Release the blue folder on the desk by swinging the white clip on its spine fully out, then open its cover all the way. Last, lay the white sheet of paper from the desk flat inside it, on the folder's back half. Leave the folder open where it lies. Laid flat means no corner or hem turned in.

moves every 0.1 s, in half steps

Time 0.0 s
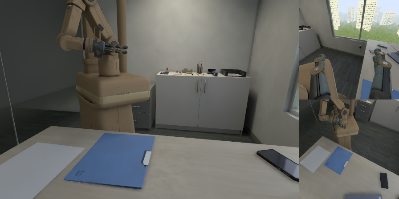C516 R472503449597514519520494402106t500437622i510562623m490562623e431448460

R500500498
R500502498
R503506503503494505500
R505516511507486513500
R505526521511478520500
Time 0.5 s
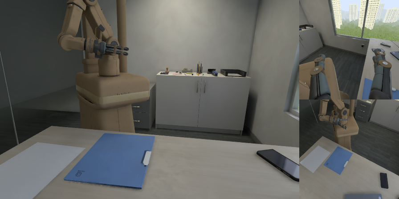C516 R472504450595518524525497403106t500437622i510562623m490562623e432448459

R502536528513470530500
R499546531513464540500
R492554528511460551500
R482560522505458560500
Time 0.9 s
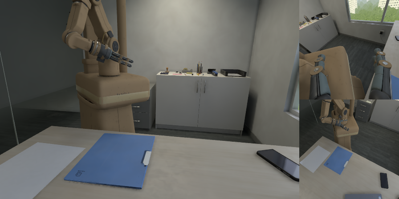C516 R471515458576541550548517414106t500437622i510562623m490562623e438448458

R473562508497458568500
R471562488485462573500
R473560463469466572500
R485550434454472568500
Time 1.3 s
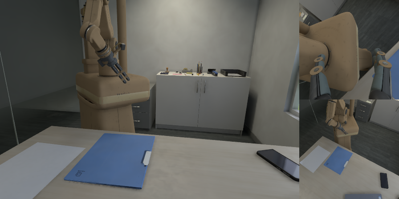C516 R464529456527576559557537426106t500437622i510562623m490562623e448447458

R508540406439480559500
R526536386429490542500
R528540377429504522500
R521544383435514504500
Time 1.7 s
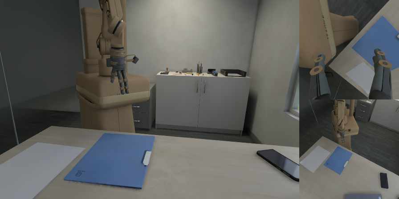C516 R468539432494599515553516417106t500437622i510562623m490562623e457447459

R515544390443518492500
R514538398448520485500
R518530408450520478500
R525522419455516473500
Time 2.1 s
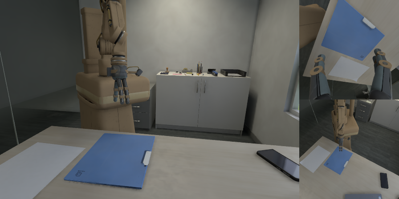C516 R473547408504597476541476412106t500437622i510562623m490562623e459451453

R529512428461514470500
R529506438464514469500
R528502451470510468500
R528498461477508468500
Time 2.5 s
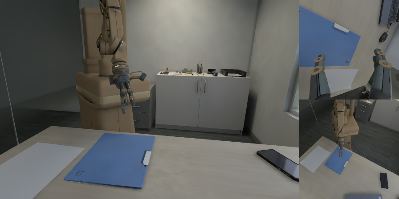C516 R482548394522584450524446419106t500436622i510562623m490562623e460455448

R526496470481506469500
R524494478484504473500
R521492485487502476500
R516494488490500482500
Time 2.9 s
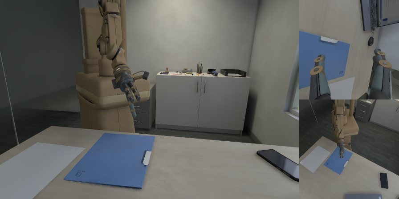C516 R488546389537571440509433426106t500436622i510562623m490562623e460458445

R508496492493500487500
R503498495
R502500498500500498500
hold
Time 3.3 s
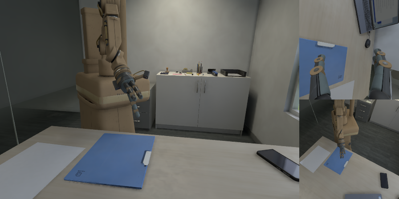C516 R490546388541567438505431428106t500436622i510562623m490562623e460459444

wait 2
R498500498
R498502498502502498500t500503500i500497500m500497500
R498508498505506493500t500504501i500497501m500497501
R500516498506512490500t500513504i500490503m500490503
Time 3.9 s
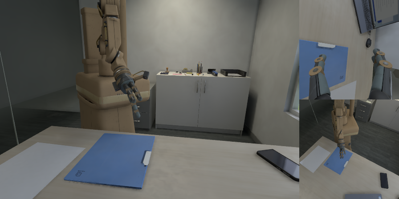C516 R490547388541567438500432427106t500440623i510560624m490560624e460460444

R500524498509516486500t500503500i500497500m500497500
R498530500512520481500t500502499i500498499m500498499
R498532498514522479500i500500498m500500498
R498530498514522479500t500503499i500496499m500496499
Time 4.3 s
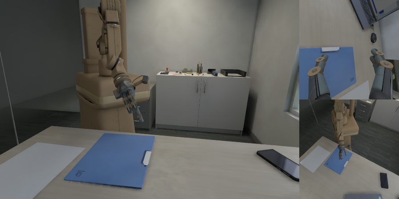C516 R490553388541567438479441422097t500444623i510556624m490555624e461464440

R498530498514524479500t500503499i500497499m500497499
R500532500514522479500t500506500i500494500m500494500
R500532500514522479500t500509500
R498530498514522480500t500509500i500493500m500493500
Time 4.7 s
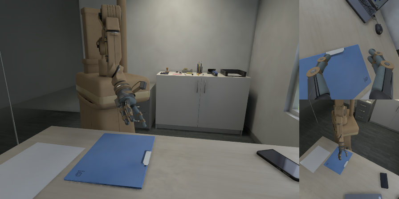C516 R490560388541567438457455422084t500452623i510550623m490550623e462470437

R498530498514522480500t500508500i500495500m500495500
R498530498514522479500t500506500i500494500m500494500
R498530498514522479500t500505500i500495500m500495500
R498532498514524480500t500505500i500493500m500493500
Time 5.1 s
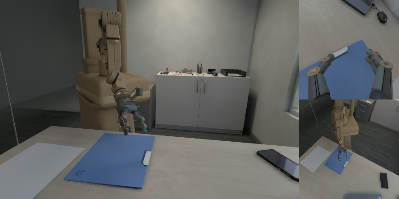C516 R489567388541567438438471427070t500459623i510543623m490543623e463476434

R500532500514522480500t500506500i500490500m500490500
R500530500512520481500t500506500i500493500m500493500
R498530500509516484500t500506500i500495500m500495500
R498528500506510490500t500505500i500495500m500495500
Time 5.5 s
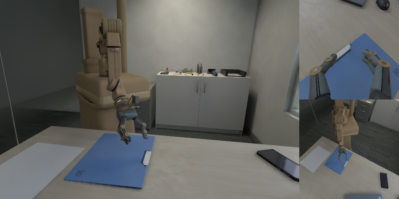C516 R489574388541567438425486435055t500466623i510535623m490535623e463483432

R498526498503506495500t500498500
R500526498t500511498i500486498m500486498
R500526498t500502499i500498500m500498500
R500524500t500514497i500492499m500492499
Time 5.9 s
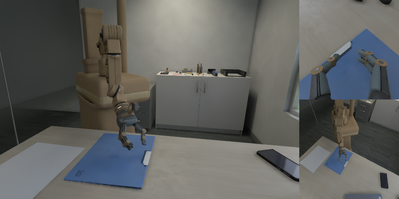C516 R489580388541567438424488436042t500471622i510527623m490527623e464489431

R498518500t500497501i500504501m500504501
R498512500t500496501
R500506498
R500502498i500503500m500503500
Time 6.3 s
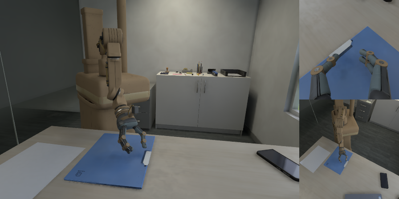C516 R489582388541567438424487436048t500469622i510530623m490530623e464491430

hold
hold
R498512498
R497522497
R497522497
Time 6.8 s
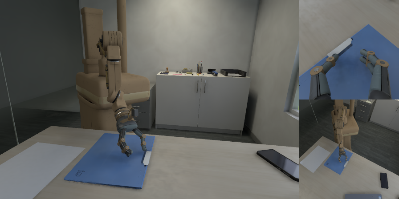C516 R489585388541567438424487436048t500468622i510531623m490531623e464494430

R498518498
R500514500502500500500
R500510498503500497500
R498510498503500495500
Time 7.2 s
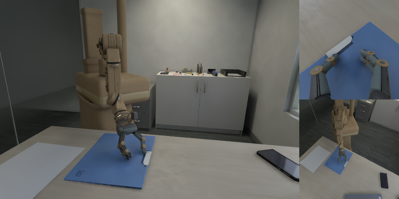C516 R489587388542566438424489436049t500468622i510531623m490532623e463497430

R498512498505500495500
hold
R498512500m500499501
hold
hold
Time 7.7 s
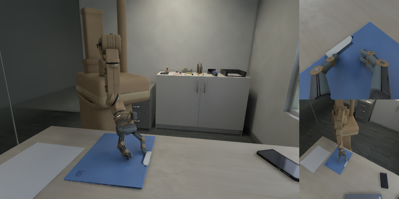C516 R489587388543566439424490436049t500468622i510531623m490531622e463497430

R500512500505504495500t500499500m500500502
R500512502507506494500t500497500i500502500m500502502
R502514502507508494500
R504514501507512494500t500497500i500503500m500503502
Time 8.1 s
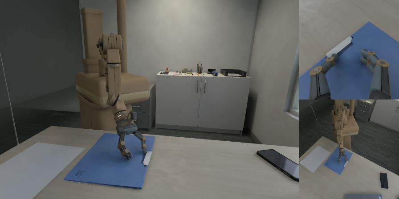C516 R489587388542566437421492439051t500467622i510532623m490533623e463497430

R506514501507514496500t500495500i500503500m500504502
R506514501505516497500
R506514499505516497500t500493500i500504500m500505501
R506514499505514495500i500503500
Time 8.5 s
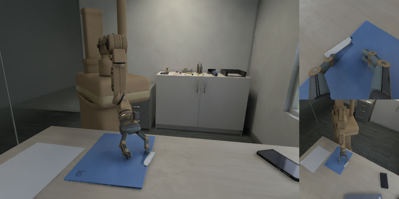C516 R491587388535566434415492447059t500463622i510536623m490537623e468497431

R506514499505514495500t500492499i500504500m500506501
R506514499505514497500
R503514497505516497500t500492499i500504500m500507501
R503514497505516495500t500494500
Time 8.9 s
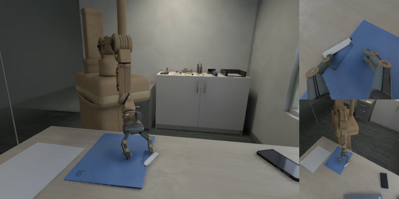C516 R492587387528566430410492456070t500456621i510539623m490541623e472497433

R503514497505514495500t500494500i500504500m500507500
R503514495505514495500m500507500
R503512495505516495500t500495500i500505500m500509500
R503510495505516497500t500497500i500503500m500507500
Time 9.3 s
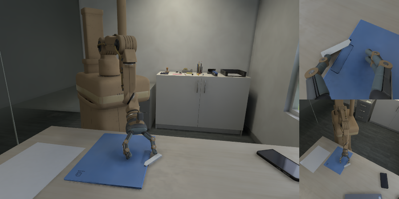C516 R494587387522566428406493465080t500450622i510544623m490546623e476498435

R505510495504516499500t500495500i500505500m500510500
R505508493502518500500t500497500i500503500
R507506492502518498500t500495500i500505500m500509500
R508506492502518498500t500497500
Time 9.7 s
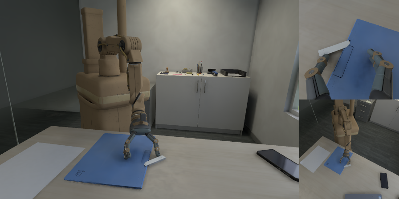C516 R495588386512566426403492477092t500446622i510548624m490556623e480498438

R507504492502518498500t500496499i500505499m500505499
R505504493502518498500t500496499i500505499
R506504490502520498500t500495499i500505499m500502499
R506502490502522498500i500504500
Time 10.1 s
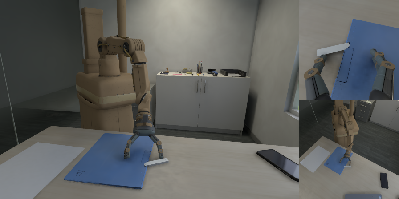C516 R496588384502567426401493492102t500441621i510553623m490561621e483500440

R506502489500524498500t500495500i500505501m500501501
R505502487500524498500t500498500i500503500m500499501
R505502487502522498500t500499501i500503501m500500502
R502502489502518498500t500501501i500502500m500498502
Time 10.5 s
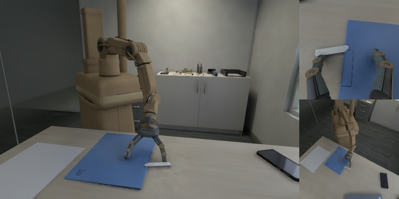C516 R497588382490567427401494508106t500437621i510558623m490564622e485503442

R501502494500512498500t500503502i500501500m500496502
Rm500495502
Rt500504502m500496502
Rt500508503i500496502m500493503
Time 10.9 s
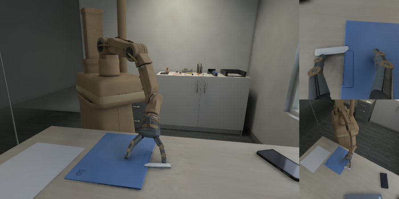C516 R497588381487567427401494512106t500439622i510558623m490563622e486504443

R500502498500502500500t500510503i500494502m500492503
R500502492500510500500t500506501i500497501m500493502
R501502485500520498500t500498500i500502500m500496501
R498502484500526498500t500493498i500506498m500499500
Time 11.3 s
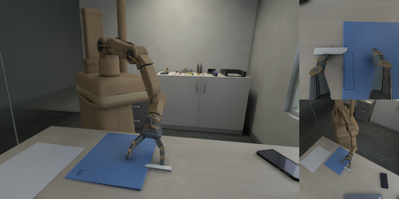C516 R497588380479567428403494522100t500444624i510556625m490561623e486507444

R499502486500524498500t500493498i500506498
R500496492500514498500t500494498i500504499
R499486496
R498474500500496500500t500498499
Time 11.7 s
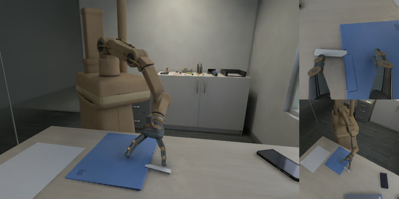C516 R497586378474567430405494530106t500437622i510561623m490561623e486510444

R498468502500492502500t500501500
R498480502500494502500
hold
hold
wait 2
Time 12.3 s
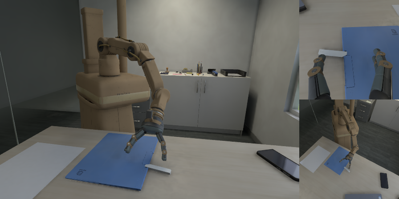C516 R497582379476567430404493527106t500438622i510561623m490561623e487504444

R498500498
R497500497
hold
hold
hold
hold
Rm500501500
Rt500499500i500501500
Ri500502500m500502500
Rm500501500
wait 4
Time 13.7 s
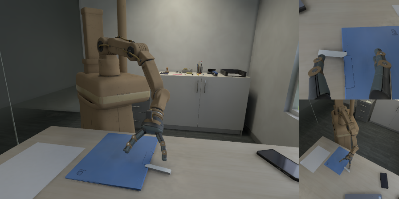C516 R497582379476567430404493527106t500437622i510563623m490563623e487504444

R493492508503490503500t500502501i500499501m500499501
R489484517506478507500t500509503i500494502m500494502
R487482523507472511500t500503500i500497500m500497500
R484480528507468513500t500504499i500493499m500493499
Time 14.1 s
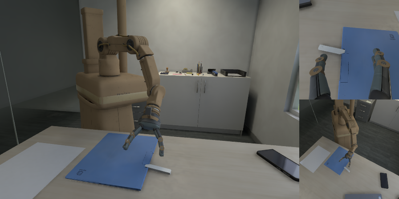C516 R495579382482568429402487513103t500442624i510559625m490559624e486496443

R484484530509468514500t500502499m500498499
R484490528509468514500t500503499i500496499m500495499
R484494528509466514500t500503500i500496500m500496500
R484496528509466514500t500505500i500495500m500493500
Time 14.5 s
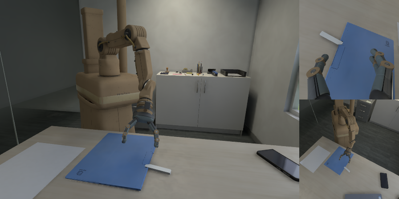C516 R492577389493571430404477486094t500445622i510554623m490554623e484486442

R483500526509468514500t500508500
R485502526507468515500t500505500i500494500m500495500
R486502528507466515500t500508500m500495500
R486502528509466512500t500507497i500493500m500493499
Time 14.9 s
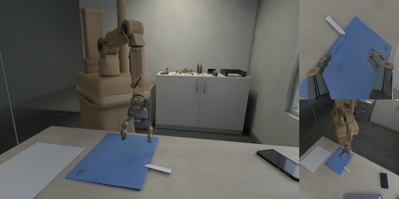C516 R489577395502575434414468461081t500452622i510548623m490548623e481482441

R483504526509468512500t500508496i500495500m500495500
R483504526509466514500t500507494i500494496m500495497
R483504526509466514500t500505494i500495496m500494494
R485502526509468514500t500505493i500495494
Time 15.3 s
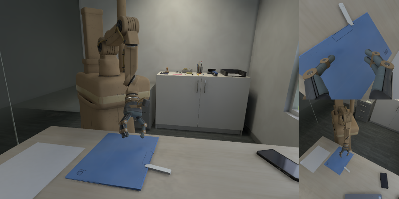C516 R486578402511580440431463438064t500462617i510540621m490540621e477479439

R485502526509468514500i500495494m500496494
R485504526509466512500i500493492m500496494
R485504526509466512500t500505495i500496494m500495494
R485504526509466514500t500507496i500496494m500495494
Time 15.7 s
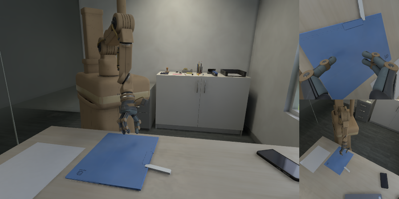C516 R483578408516585449454461420052t500466611i510533613m490534613e473477438

R486504528509468514500t500506497i500496496m500495496
R485502526507468513500t500505499i500496498m500496498
R485502526507466513500i500496499m500496499
R486504528509466514500t500499500i500496500m500496500
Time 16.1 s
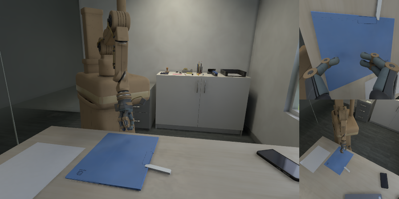C516 R480579414519589458480462410041t500473608i510528609m490528609e470475437

R485504526509468514500t500501501
R485502526509466514500
R487502525509466514500t500501500
R487504525509468514500
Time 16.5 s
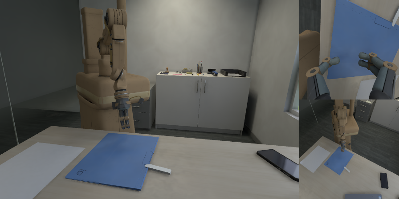C516 R477580421518593469508467406038t500474609i510526609m490526609e467473437

R486504528509468514500
R486504528509466512500
R487504525509466512500
R487510525509468514500
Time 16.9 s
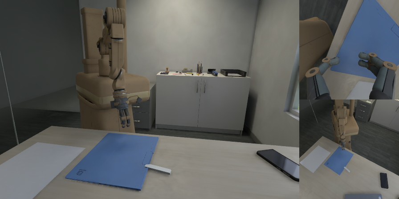C516 R474581427515597479535475410038t500474608i510526609m490526609e466473437

R490522521507474511500
R493532514504482507500
R495534507503490505500
R498532502
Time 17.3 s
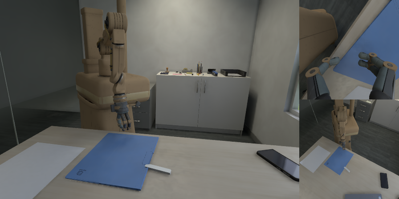C516 R472587431511598485550481415038t500474608i510526609m490526609e468478435

R500520498
hold
hold
hold
R498502500
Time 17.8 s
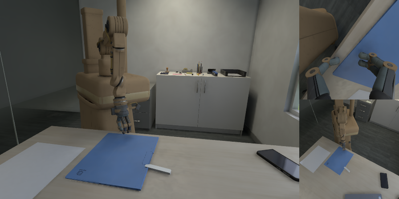C516 R472589431510598485550482415038t500474608i510526609m490526609e468481434

R498506500
R500508500
R500508500
R500508500
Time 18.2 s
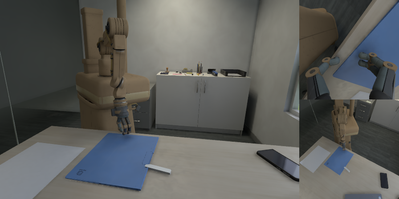C516 R472591431510598485550482415038t500474608i510526609m490526609e469482434

R500508500
R500506500
R500504498500502498500
hold
